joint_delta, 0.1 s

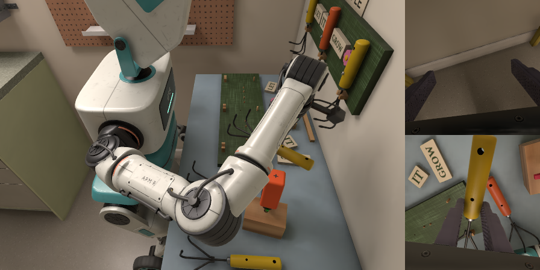R joints 110 36 -82 90 -66 100 -83, 455 -130 1035, -3 21 -98, -61 -78 -14, 29. L joints -38 8 -13 111 3 -26 1, 321 147 546, 68 -23 -69, -23 -97 8, 128. Torso joints 267. Base. Camera 317 -593 1545, -9 69 -71, 100 8 -5

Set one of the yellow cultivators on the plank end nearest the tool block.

R496467504534525485476472 L500500500501500499500500
